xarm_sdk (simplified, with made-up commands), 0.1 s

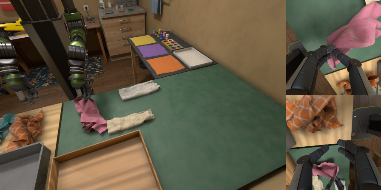R 475 -55 152, 0 0 -100, -100 1 0, 21, tips 0 -20 145, 12 19 147, -12 19 147. L 496 189 97, 8 0 -100, 90 -43 8, 0, tips 0 5 146, 12 -6 148, -12 -6 148. Base. Camera 1090 342 600, -68 21 -70, 33 94 -4
right.set_servo_cartesian([474.6, -54.6, 151.9, 179.8, 0.2, -90.5])
right.set_gripper_position(143)
right.move_thumb(0.0, -19.5, 145.2)
right.move_index(11.5, 18.7, 146.8)
right.move_middle(-11.5, 18.9, 146.7)
left.set_servo_cartesian([495.6, 189.0, 96.9, 175.7, -2.0, 64.5])
left.set_gripper_position(0)
left.move_thumb(0.0, 4.9, 146.4)
left.move_index(11.5, -6.2, 147.7)
left.move_middle(-11.5, -5.8, 147.7)
base.move(0.0, 0.0, 0.0)

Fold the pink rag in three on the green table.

right.set_servo_cartesian([474.6, -54.7, 151.9, 179.8, 0.2, -90.5])
right.set_gripper_position(142)
right.move_thumb(0.0, -19.4, 145.2)
right.move_index(11.5, 19.1, 146.6)
right.move_middle(-11.5, 18.8, 146.8)
left.set_servo_cartesian([479.0, 182.0, 86.1, 177.3, -1.1, 63.2])
left.move_thumb(0.0, -24.9, 127.4)
left.move_index(11.5, 18.1, 134.3)
left.move_middle(-11.5, 17.8, 134.5)
base.move(0.0, -0.1, 0.0)
